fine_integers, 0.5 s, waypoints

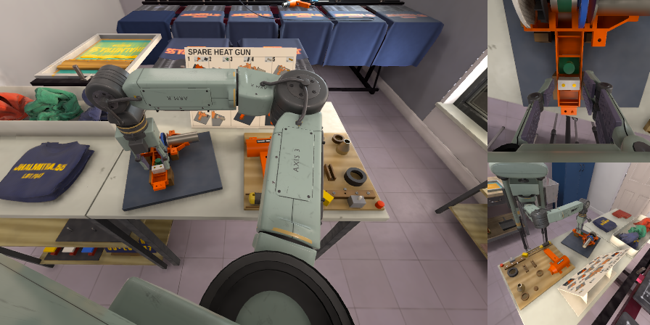R 485 401 95, 6 5 -100, 58 -82 -1, 46. Base. Head 20 50. Camera 228 26 535, 60 22 -77, 34 -94 0
48478,40146,9512,-29609,-9359,-1160,4627,0,0,0,3485,8733

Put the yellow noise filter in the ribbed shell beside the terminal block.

49448,35091,12452,-28636,-12339,-1066,5524,-8,-13,-1,3493,8729
